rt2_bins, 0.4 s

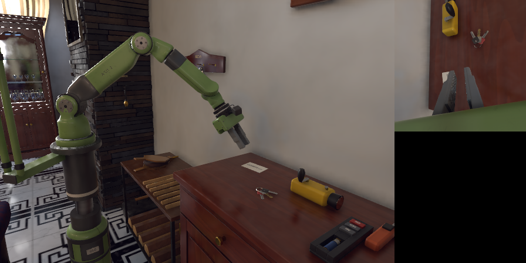R 609 88 939, 58 -9 -81, -51 -82 -27, 19. Camera 605 -741 1216, -20 94 -26, 98 20 1

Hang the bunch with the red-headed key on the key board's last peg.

0 159 79 85 87 137 153 209
